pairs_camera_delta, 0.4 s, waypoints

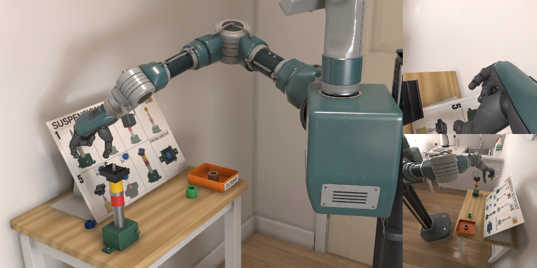R -278 50 1289, -12 79 61, -98 0 -19, 38, tips 15 11 124, 15 83 125, 6 44 74, -10 40 66, -21 39 60. Base. Camera 1469, -3 -93 -36

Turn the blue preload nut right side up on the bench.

position x=-26 y=+10 z=+39 rotation rx=+7.7 ry=-17.9 rz=-5.6 grip=+1 thumb thumb_x=+0 thumb_y=+0 thumb_z=+0 index index_x=+0 index_y=+0 index_z=+0 middle middle_x=+0 middle_y=+0 middle_z=+0 ring ring_x=+0 ring_y=+0 ring_z=+0 little little_x=+1 little_y=+0 little_z=+0
